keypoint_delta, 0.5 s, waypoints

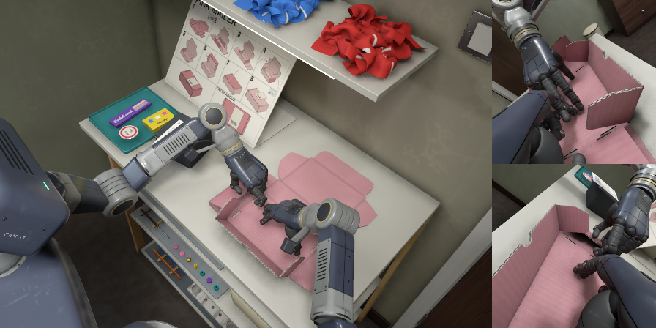R 125 910 556, -1 100 3, -64 -3 77, 96, tips 15 -10 123, 23 106 124, 6 106 125, -10 40 66, -22 39 60. L 45 897 651, 13 99 -11, -71 17 68, 29, tips 16 -17 107, 16 -77 107, 6 -43 74, -10 -40 66, -21 -39 60. Base. Camera 925, 3 76 65, 100 -4 0

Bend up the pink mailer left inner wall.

R500514502499495497511506483t500504501m498491502r500500500l500500500 L495492507509498491492502508t501488500i501512501m500500500l499500499 B500500500
